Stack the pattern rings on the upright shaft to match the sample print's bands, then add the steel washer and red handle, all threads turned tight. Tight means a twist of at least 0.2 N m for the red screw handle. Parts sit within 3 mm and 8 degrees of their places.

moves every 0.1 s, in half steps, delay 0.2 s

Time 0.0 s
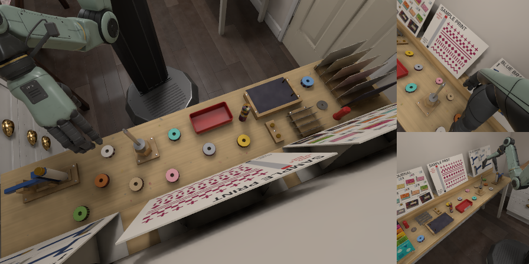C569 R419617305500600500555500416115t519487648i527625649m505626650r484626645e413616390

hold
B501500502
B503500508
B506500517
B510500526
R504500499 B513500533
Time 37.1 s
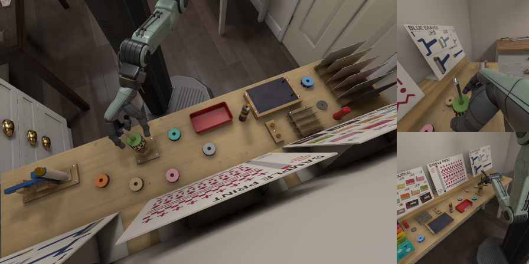C569 R440649305531572438411500455044t519513649i519599650m508552587r486548578e471627438

R495472551500474500500r500500501
R513468553500468502500
R538466543500466502500
R563468532500464500500
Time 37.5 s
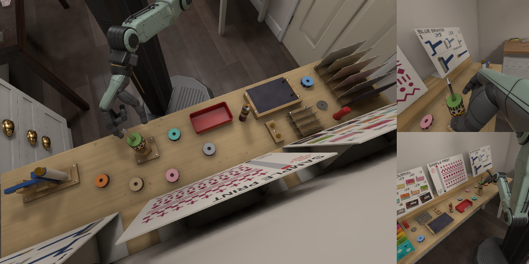C569 R439644315540572444419500442043t519513649i519599650m508552589r487548579e475626442

R583470517500464500500
R594474509500466500500
R600482508500468500500
R600488510500468500500
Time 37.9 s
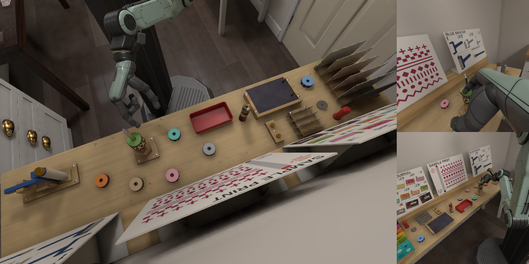C569 R455638321552573456437498423043t519513649i519599650m508552589r486548580e478625445

R601492512502468500500
R601498516502468500500
R602504520500466498500
R600510523500466498500
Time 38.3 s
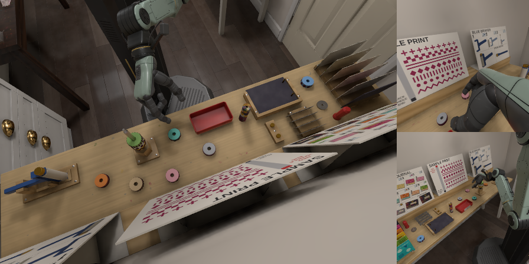C569 R480635325561574471459498409043t519513649i519599650m508552589r486548580e473625449

R599514527500468500500
R597518529500468500500
R597522531502468500500
R597524531502468500500
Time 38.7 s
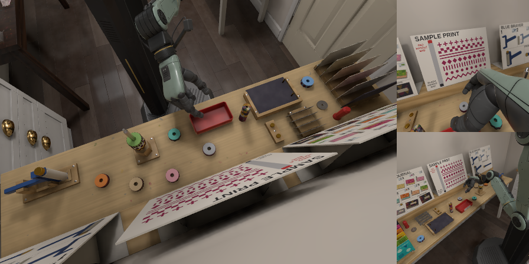C569 R500637330565574485480498402043t519513649i519599650m508552589r486548580e470624451

R595524531500468498500
R595526533500468498500
R595526533500468500500
R595526533500468500500
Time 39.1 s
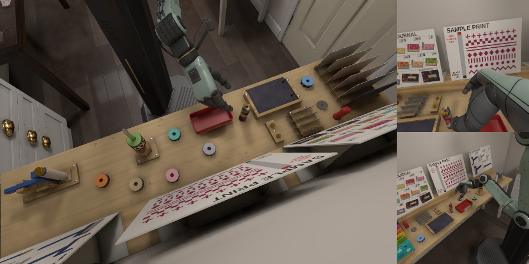C569 R521643338567575501504498400043t519513649i519599650m508552589r486548580e464625450

R595526533502468500500
R597526533502468500500
R597524533500468500500
R595524533500468500500
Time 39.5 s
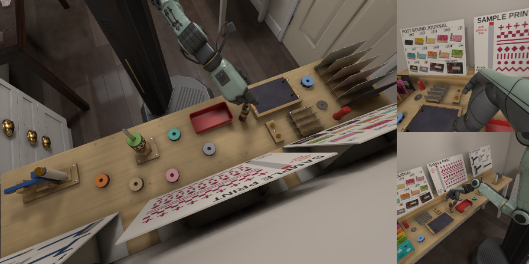C569 R542648346563575518529498404043t519513649i519599650m508552589r486548580e461626443

R595526533500468500500
R597526533500468500500
R597526533502468500500
R598526535502468502500
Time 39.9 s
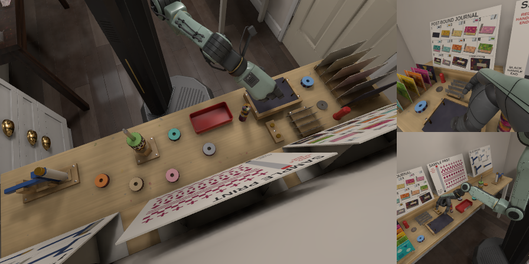C569 R563654354557576532551498414043t519513649i519599650m508552589r486548580e464627432

R598526535500470502500
R598526535500470500500
R598530535500470500500
R594534536500470500500
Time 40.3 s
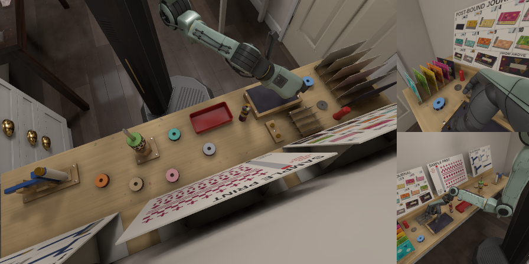C569 R586661363545576547573500431043t519513649i519599650m508552589r486548580e477627416

R584538535500472500500
R567538531500476500500
R541532523500482502500
R522524515498490502500
